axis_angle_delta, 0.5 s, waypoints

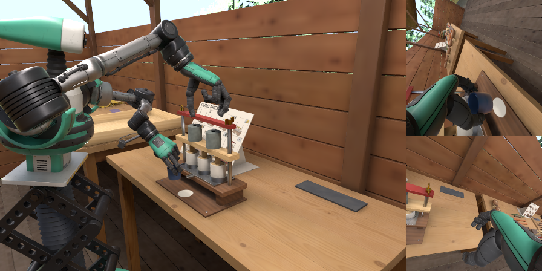R 510 -259 387, 0 0 -100, 100 -1 0, 60, tips 15 9 124, 23 84 125, 6 84 125, -10 40 66, -21 39 59. L 410 -5 123, 45 22 -87, -43 90 0, 45, tips 15 -16 124, 23 -75 125, 6 -76 125, -10 -42 56, -22 -41 51. Base. Camera 419 -1037 553, 10 95 -28, 99 -11 -3

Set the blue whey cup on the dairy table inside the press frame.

right position: 0.0 0.0 0.0; thumb: 0.0 0.0 0.0; ring: 0.0 0.0 0.0; little: 0.0 0.0 0.0
left position: -0.1 -0.1 -6.0; rotation: 0.00 -0.02 -1.00 1.1; gripper: 3.0; thumb: 0.1 -1.8 -0.3; index: -0.1 0.9 -0.2; middle: 0.0 0.9 -0.2; ring: 0.0 0.0 0.1; little: 0.0 0.0 0.0
